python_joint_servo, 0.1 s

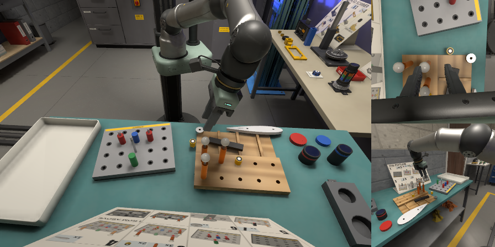R joints -25 66 -66 52 39 85 -94, 706 -55 185, -8 -31 -95, -96 27 -1, 38. Torso joints 505. Base. Camera 1044 -209 538, -69 19 -70, 27 96 -1
arm.servo_j([-0.428, 1.158, -1.151, 0.905, 0.672, 1.490, -1.646])
arm.gripper.move(0.038)
torso.move(0.505)
base.move(0.000, 0.000, 0.000)

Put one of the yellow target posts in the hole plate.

arm.servo_j([-0.299, 1.212, -1.064, 0.620, 0.804, 1.639, -1.280])
